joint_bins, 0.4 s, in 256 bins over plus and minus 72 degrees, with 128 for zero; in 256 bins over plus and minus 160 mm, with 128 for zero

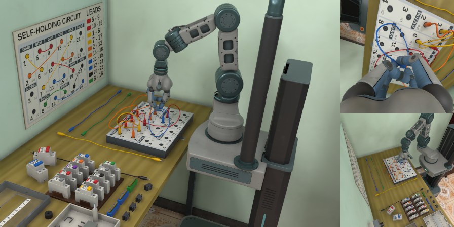R joints 75 -94 2 127 0 52 44, 376 -68 109, 0 0 -100, 90 -43 0, 0, tips 0 28 121, 10 0 156, 0 43 158, -10 0 156. Torso joints 588. Base. Camera -161 1314 870, 29 -83 -47, -93 -36 6

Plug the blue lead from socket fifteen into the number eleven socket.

137 131 142 112 108 142 133 0 128 128 128 128 128 128 128 128 128 128 128 128 127 128 128 128
